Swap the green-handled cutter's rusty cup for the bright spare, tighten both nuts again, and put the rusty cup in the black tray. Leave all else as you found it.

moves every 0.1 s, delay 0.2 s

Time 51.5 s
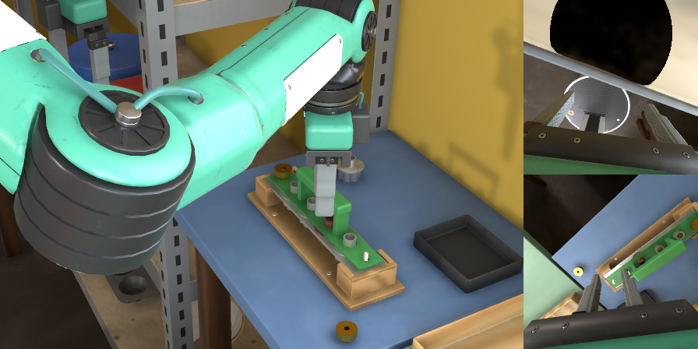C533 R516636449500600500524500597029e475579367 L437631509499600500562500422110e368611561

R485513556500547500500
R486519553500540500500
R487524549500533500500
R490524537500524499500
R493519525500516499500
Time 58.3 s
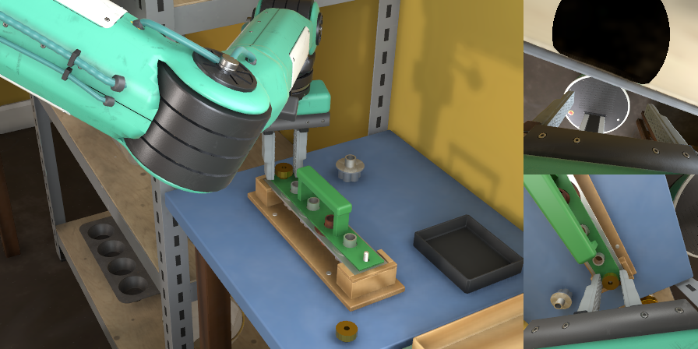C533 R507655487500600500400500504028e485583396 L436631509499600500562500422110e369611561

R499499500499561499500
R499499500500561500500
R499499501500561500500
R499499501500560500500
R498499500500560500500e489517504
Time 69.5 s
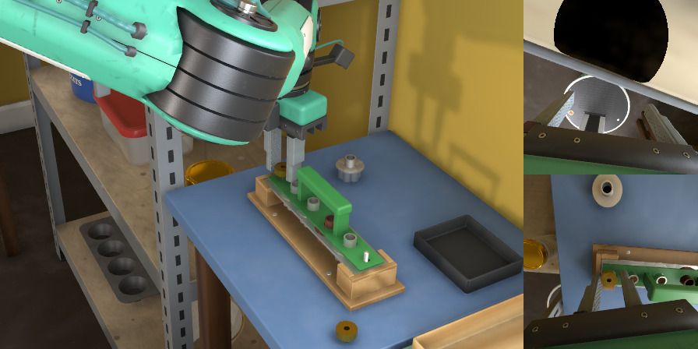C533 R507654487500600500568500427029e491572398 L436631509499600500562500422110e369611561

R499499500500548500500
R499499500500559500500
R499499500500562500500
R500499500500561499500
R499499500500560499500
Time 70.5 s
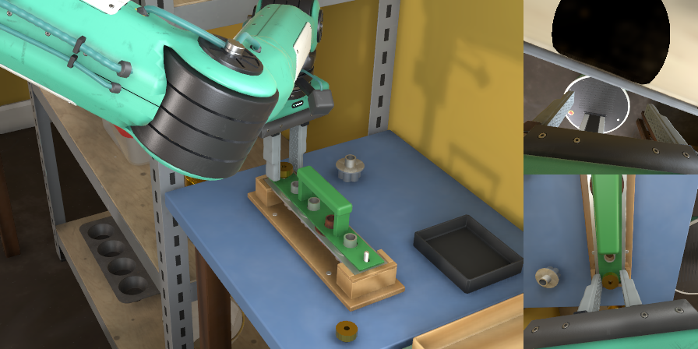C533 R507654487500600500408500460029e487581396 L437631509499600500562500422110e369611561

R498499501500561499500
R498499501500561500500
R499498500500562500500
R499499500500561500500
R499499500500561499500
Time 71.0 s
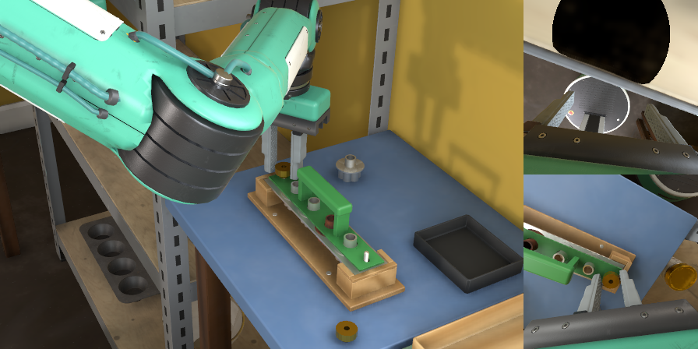C533 R507654487500600500424500565029e484586396 L436631509499600500562500422110e369611561

R498499501500561499500
R499499501500561500500
R499499500500561500500
R499499500500562500500
R498498501500561499500e487519506
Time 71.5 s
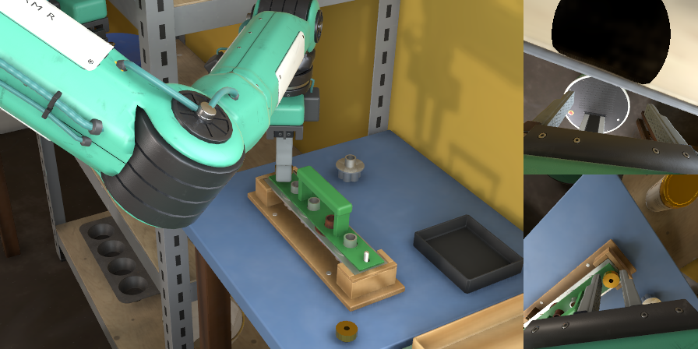C533 R507654487500600500525500597029e479593397 L436631509499600500562500422110e369611561

R499498501500561499500
R498499501500561500500
R499499500500557500500
R499500500500536500500
R499499500500514500488
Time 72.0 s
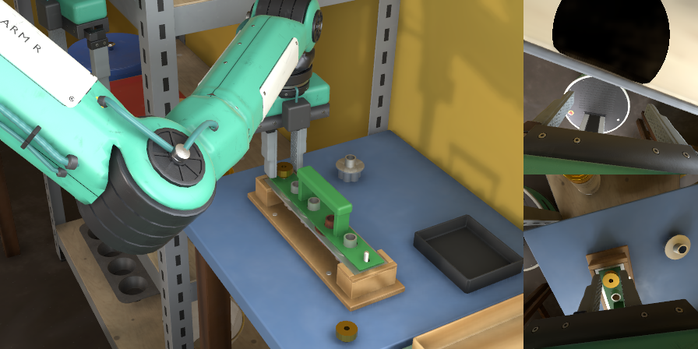C533 R507654487500600500598500522029e473603400 L436631509499600500562500422110e369611561

hold
hold
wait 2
R499499500500499499490
hold
hold
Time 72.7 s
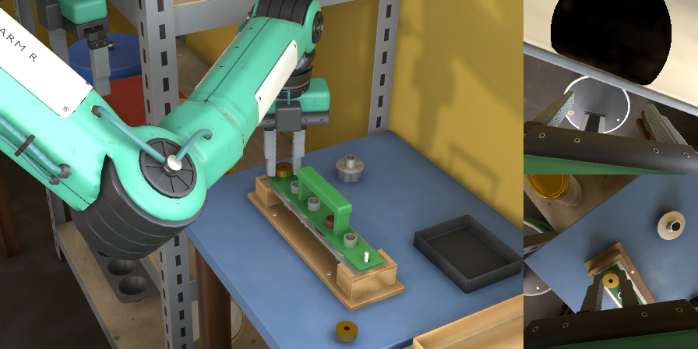C533 R507654487500600500600500510024e472604400 L436631509499600500562500422110e369611561

R499499500500476500500
R498499500500451500500
R499499500500440499500
R499499499500439499500
R499500499499439499500
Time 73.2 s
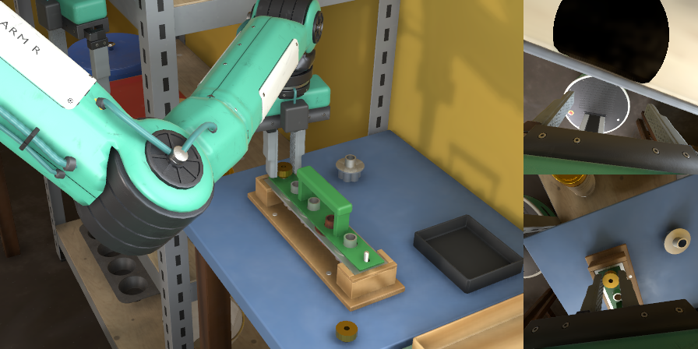C533 R507654487500600500585500553024e476599398 L436631509499600500562500422110e369611561

R499500499499439500500
R499500499500439500500
R499500499500440500500
R499500499500438500500
R499500499500438500500
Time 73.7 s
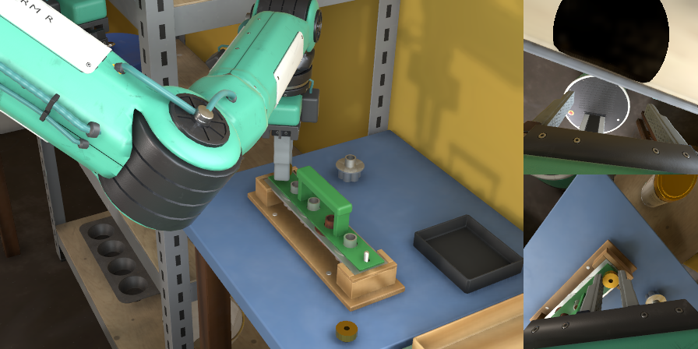C533 R507654487500600500491500600024e481590397 L436631509499600500562500422110e369611561

R499500499500439500500
R499500499500439500500
R499500499500439500500
R499500499500439500500
R499500499500438499500
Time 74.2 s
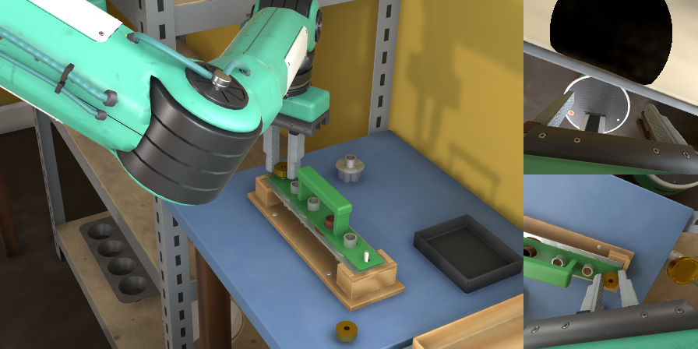C533 R507654487500600500406500535024e485584396 L436631509499600500562500422110e369611561

R499500499500438499500
R499500498499438500500
R499500498499439500500
R499500498500439500500
R499500498500439499500
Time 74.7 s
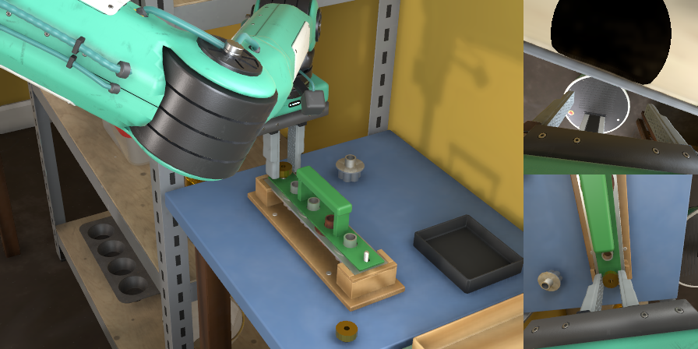C533 R507654487500600500428500430024e488578397 L436631509499600500562500422110e369611561

R499500498500440499500
R499500498499440499500
R499500498499439500500
R499500498499443500500
R499500498500464500500
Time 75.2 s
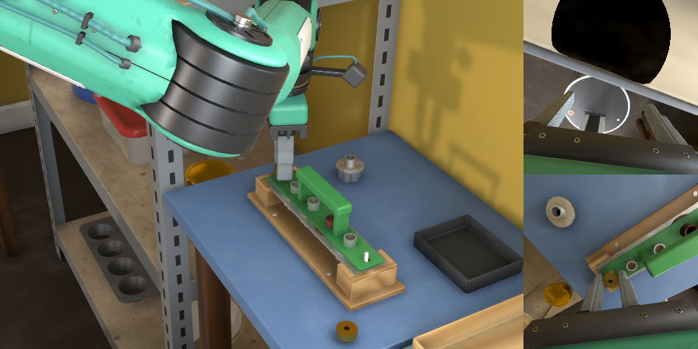C533 R507654487500600500531500405024e490573397 L436631509499600500562500422110e369611561

R499500498500486500510
R499500498500498500505
hold
hold
R499498500499504499500
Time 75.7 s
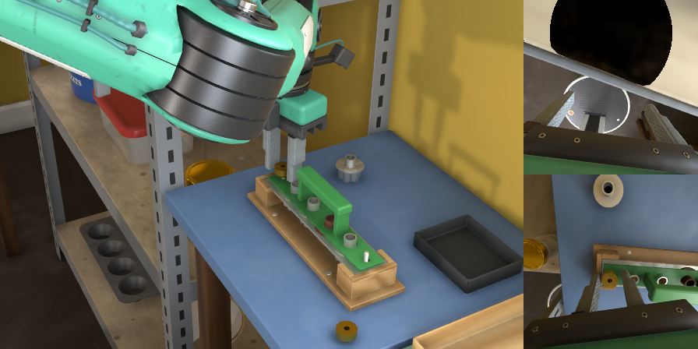C533 R507654487500600500568500427029e491572397 L436631509499600500562500422110e369611561

R499498500499525500500
R499499501500547500500
R499499500500557500500
R499499500500560499500
R500498500500561499500
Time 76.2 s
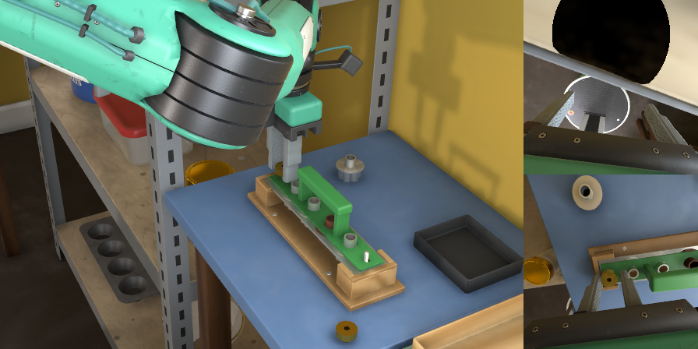C533 R507654487500600500530500405029e490574397 L436631509499600500562500422110e369611561

R499499500500561500500
R499499500500560500500
R499499500500559500500
R499499500500559499500
R498499500500560499500
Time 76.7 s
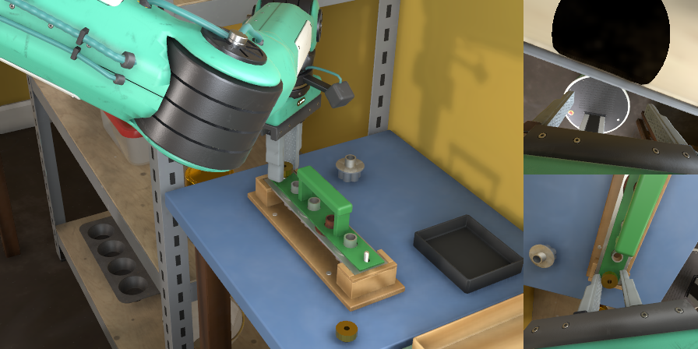C533 R507654487500600500428500430029e488579397 L436631509499600500562500422110e369611561

R498498501500560500500
R498499501500560500500
R499499501500560499500
R499499500500560499500
R499499500501561500500
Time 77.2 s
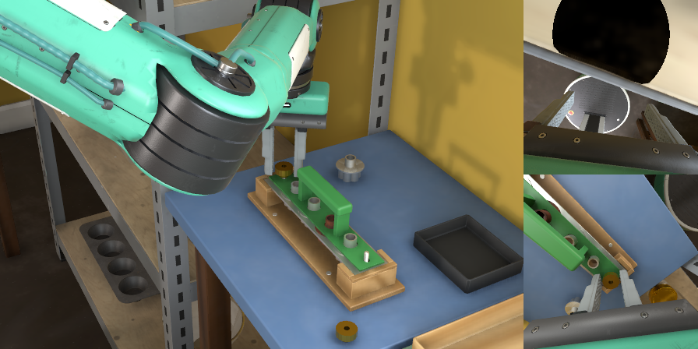C533 R507654487500600500405500532029e485585396 L436631509499600500562500422110e369611561

R499499500500560500500
R498499500500560500500
R498499501500555499500
R498499500500535499500
R499499500500513500488
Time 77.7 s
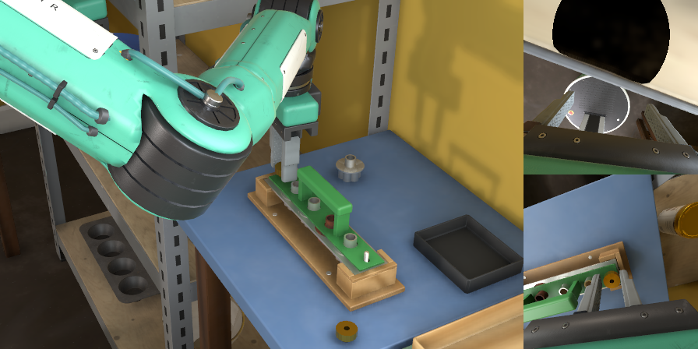C533 R507654487500600500486500599029e481591396 L436631509499600500562500422110e369611561

hold
hold
hold
hold
R499499499500500500490
hold
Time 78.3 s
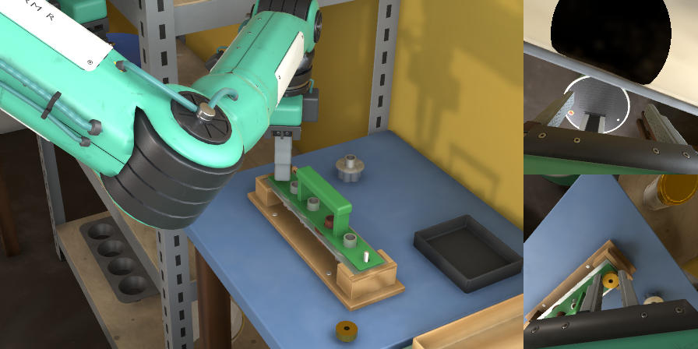C533 R507654487500600500507500600024e480592397 L436631509499600500562500422110e369611561

hold
R499499500499477499500
R499499500499454499500
R499499500500445500500
R499499499500443500500
R499499499500444500500
R499499499499444500500
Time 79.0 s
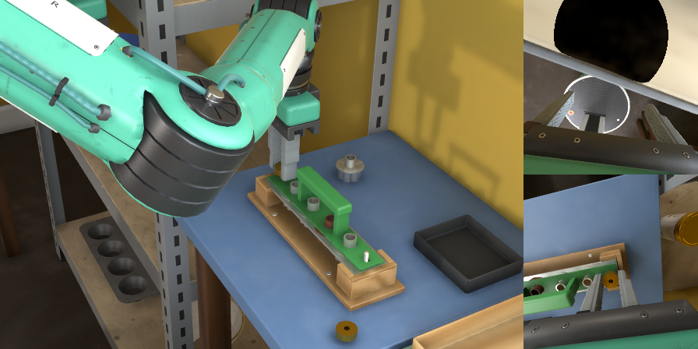C533 R507654487500600500438500579024e483587396 L436631509499600500562500422110e369611561

R499499499500444500500
R499499499500444500500
R499499499499444499500
R499499499500444499500
R499499499500444500500
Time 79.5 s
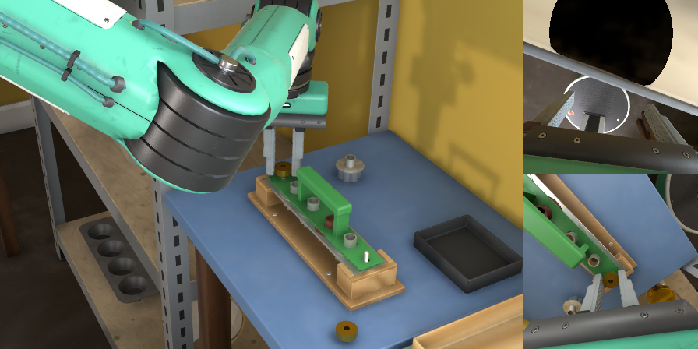C533 R507654487500600500401500487024e486581396 L436631509499600500562500422110e369611561

R499499499499444500500
R499499499499444500500
R499499499500444500500
R499499499500444499500
R499499499500444499500
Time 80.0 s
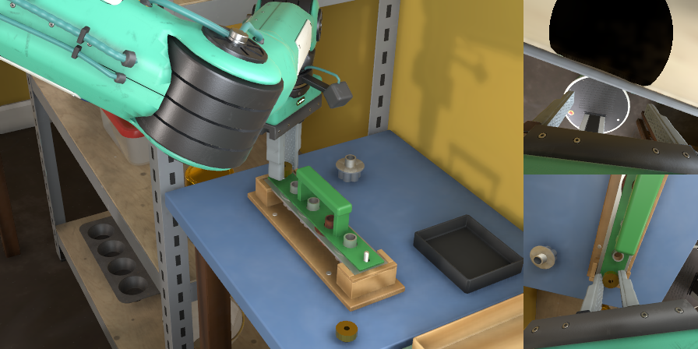C533 R507654487500600500460500408024e489577397 L436631509499600500562500422110e369611561

R499499499500444500500
R499498499499443500500
R499498499500443500500
R499498499500448500500
R499497498500467500500
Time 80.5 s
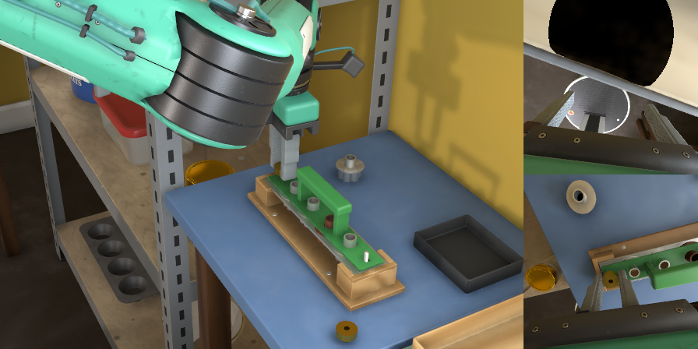C533 R507654488500600500558500419024e491572398 L437631509499600500562500422110e369611561

R499496498500487500500
R499496498
hold
hold
hold
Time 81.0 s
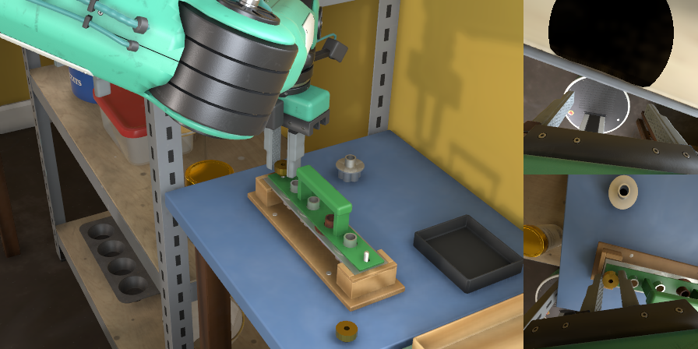C533 R507653487500600501580501440024e491571397 L437631509499600500562500422110e369611561

R499500499
R499501499
hold
R499500498500500499510
R499500498500500499505
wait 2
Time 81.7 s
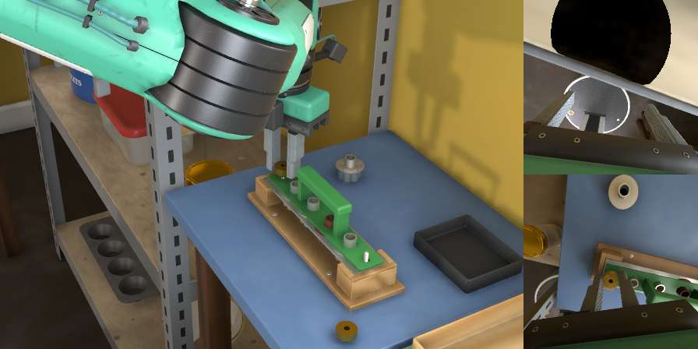C533 R507654487500600500580500440030e491571397 L436631509499600500562500422110e369611561

R498498501500504500500
R498498501500524500500
R499499501500545500500
R499499500500554500500
R499498500500556500500
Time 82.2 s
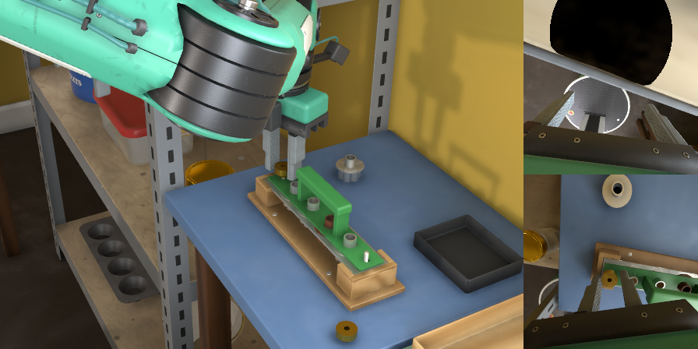C533 R507654487500600500563500423029e491573397 L437631509499600500562500422110e369611561

R498499500500557500500
R499499500500557500500
R499499500500556500500
R499499500500556500500
R498499500500557500500
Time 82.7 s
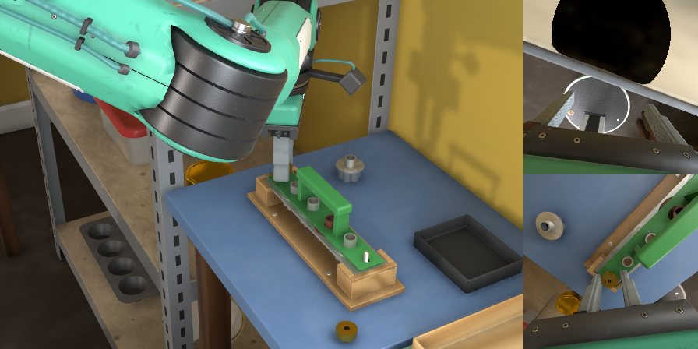C533 R507654487500600500466500406029e489577397 L436631509499600500562500422110e369611561

R499498500500557499500
R499499501500556499500
R499499501500553500500
R498499500500534500500
R498499500500514499488
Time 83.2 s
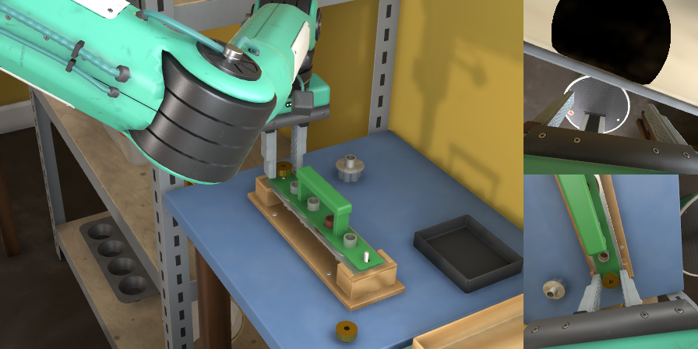C533 R507654487500600500402500480029e486582397 L436631509499600500562500422110e369611561

hold
R499499500
R499499500500499500500
hold
hold
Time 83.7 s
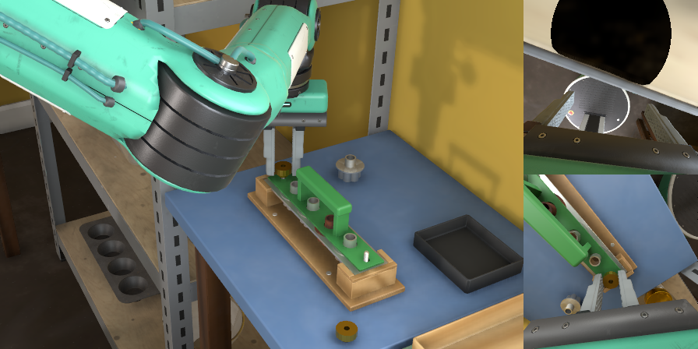C533 R507654487500600500400500502024e486582396 L437631509499600500562500422110e369611561

R499499500500477500490
R499499500500454500500
R499499500500444500500
R499499500500443500500
R498499500500443500500
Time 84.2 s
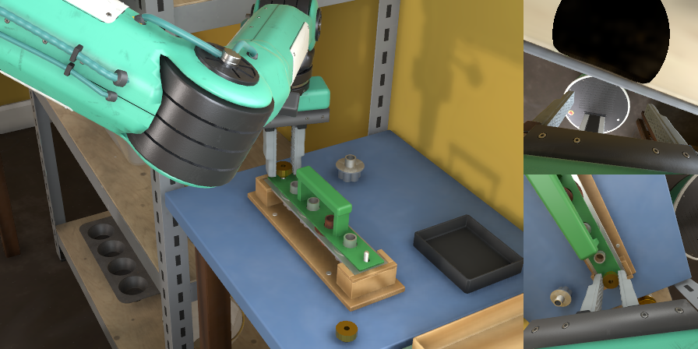C533 R507654487500600500409500460024e487580397 L436631509499600500562500422110e369611561

R498499499500443500500
R498499499500443500500
R498499499500444500500
R498499499500443500500
R498499499499443501500
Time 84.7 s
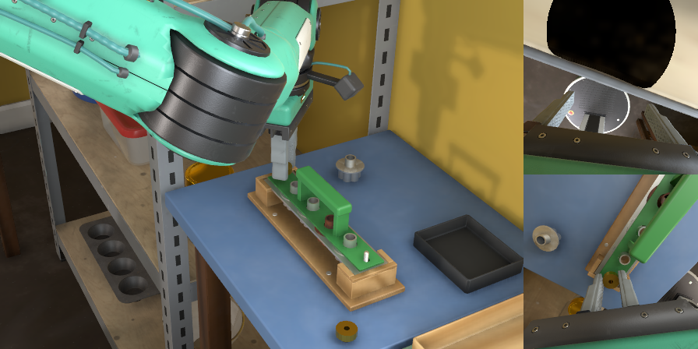C533 R507654487501600500489500401024e490575397 L437631509499600500562500422110e369611561

R498498498499443501500
R498498498500446500500
R498497498500466500500
R498496498499488500500
hold
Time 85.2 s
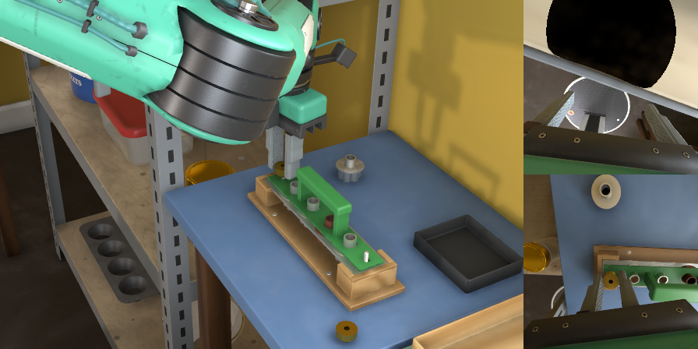C533 R507654488500600501577501436024e491571397 L437631509499600500562500422110e369611561

hold
hold
R499495499
R499492499
R499489499
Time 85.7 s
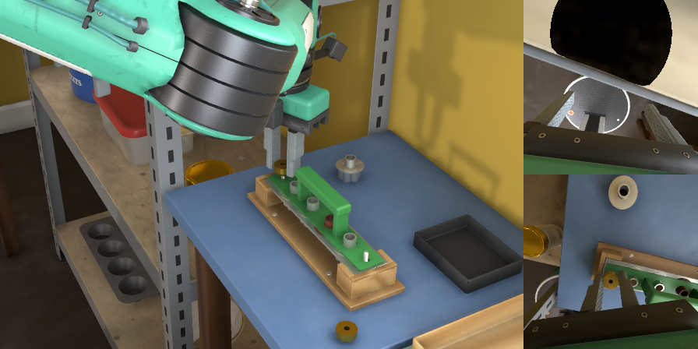C533 R507653487500600501580500439024e491571397 L437631509499600500562500422110e369611561

R500488499500504500500
R508491500500521500500
R519497500500540500500
R531505500500552500500
R541512500500558499500
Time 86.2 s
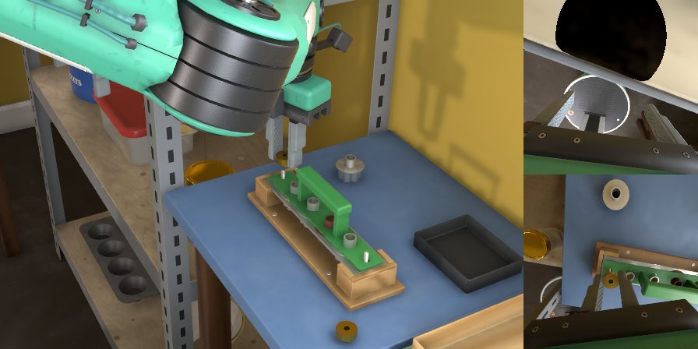C533 R509649487500600500566500425024e491570397 L436631509499600500562500422110e369611561

R542518500500559499500
R539522500500559499500
R528523499501557499500
R515520499501549499500
R506514500500530499500
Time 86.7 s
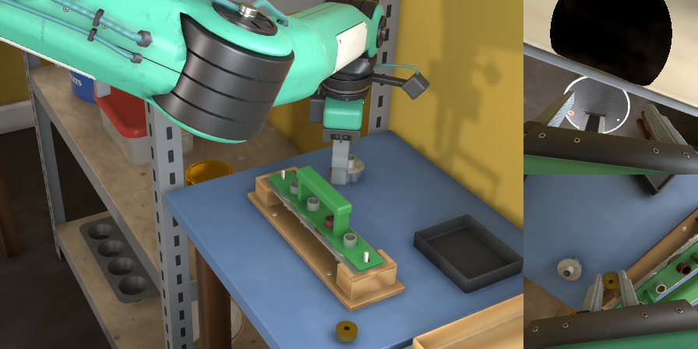C533 R529658487499600500467499406024e490577406 L437631509499600500562500422110e368611561

R501510500
R499506500
R498504500
R499501500
R499500500500500500512
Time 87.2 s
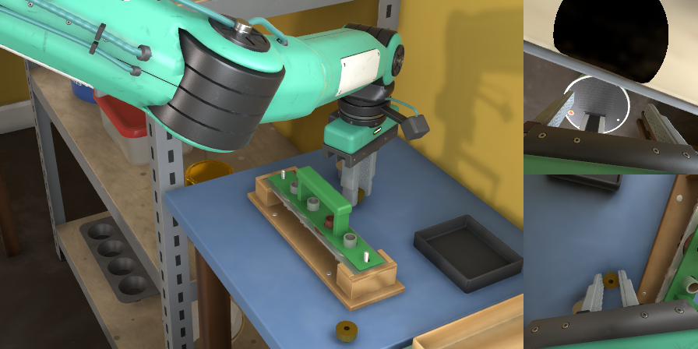C533 R532665487500600500435500424024e489580408 L436631509499600500562500422110e369611561

hold
hold
hold
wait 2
R499493500500503499500
R498485500500505499500
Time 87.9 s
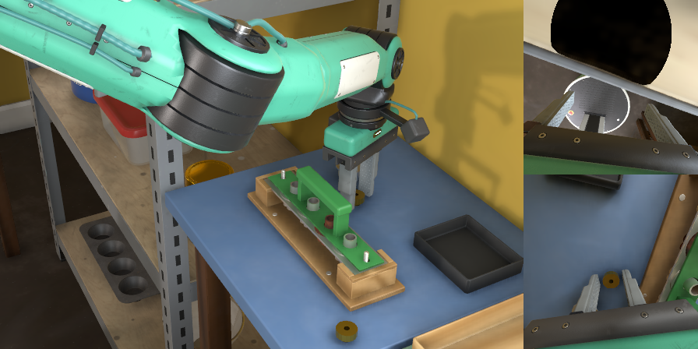C533 R532666487500600500435500424036e489580408 L436631509499600500562500422110e369611561

R497474498500508500500
R495464495500511501503
R490455486500514500500
R483453476500515500500
R476461464500514500500
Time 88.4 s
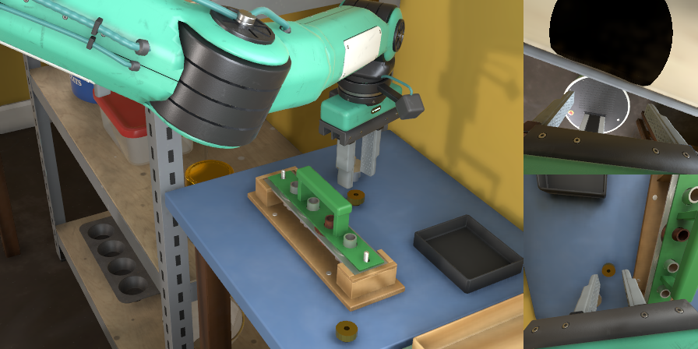C533 R530651484500600500423500436039e490575401 L437631509499600500562500422110e369611561

R472475458500512501500
R475492462500510501500
R481502471500507501500
R489504484
R495501495
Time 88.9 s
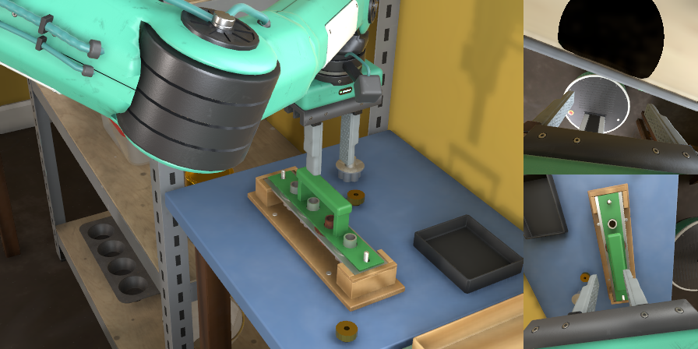C533 R519641466501600500412501453039e487567379 L436631509499600500562500422110e368611561

hold
hold
R499504500
R500510500
R500515500
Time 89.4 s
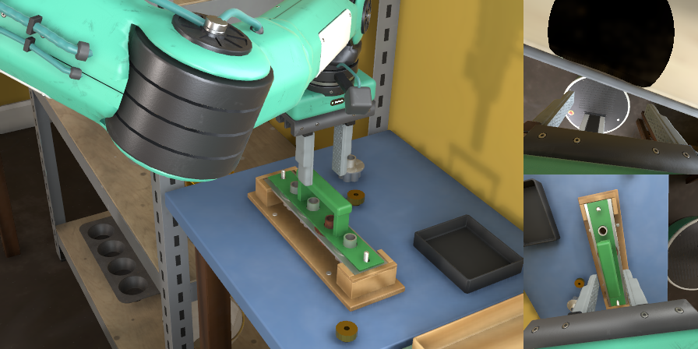C533 R518642464500600500412500453039e486567377 L436631509499600500562500422110e368611561

R499515500
R498513500
R498509500
hold
hold
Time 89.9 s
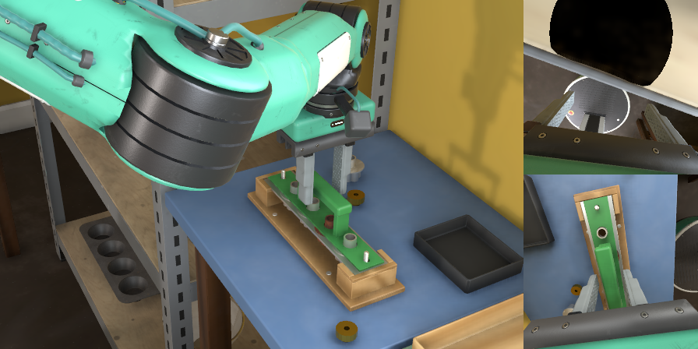C533 R519649464500600500412500453039e486570379 L437631509499600500562500422110e368611561

R499499500500500500472
hold
hold
R499498500
hold
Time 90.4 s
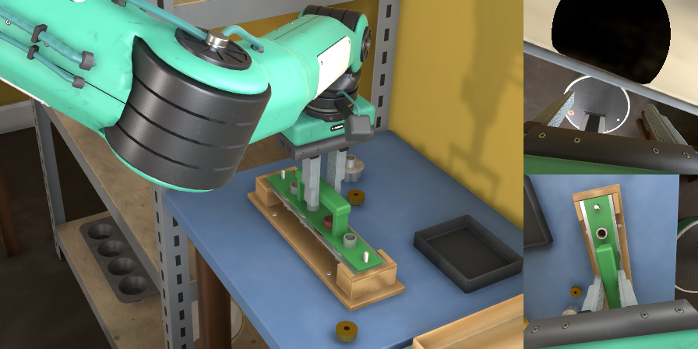C533 R519650464500600500412500453021e486570379 L436631509499600500562500422110e368611561

hold
R499494500
R499489500
R499485500
R496483499
R486485494
R473492488
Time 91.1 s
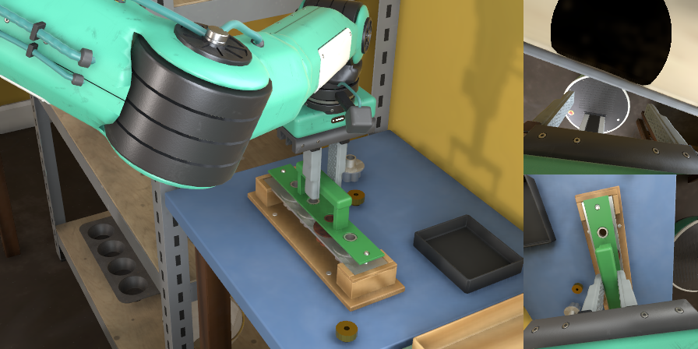C533 R519645464500600500412500453021e486568378 L436631509499600500562500422110e368611561

R463510481
R460526479
R470533484e493504490
R484530492
R493521497
